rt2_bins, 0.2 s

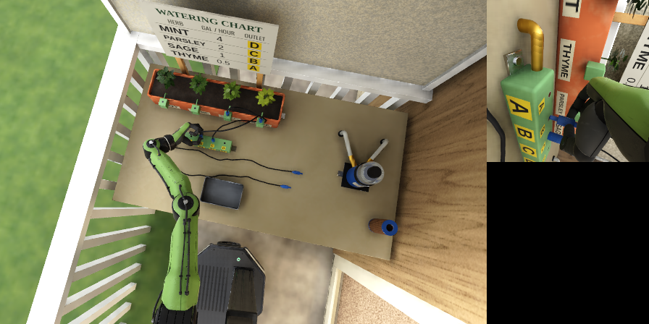R 123 -780 70, -89 4 -45, -4 -100 0, 1, tips 16 35 106, 18 57 108, 6 45 62, -10 43 55. Base. Camera -90 -505 1234, 3 -16 -99, -99 -11 -1

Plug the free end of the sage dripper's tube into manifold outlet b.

0 128 128 130 127 128 127 255 128 125 129 127 130 130 128 128 128 128 128 128 128 128 128
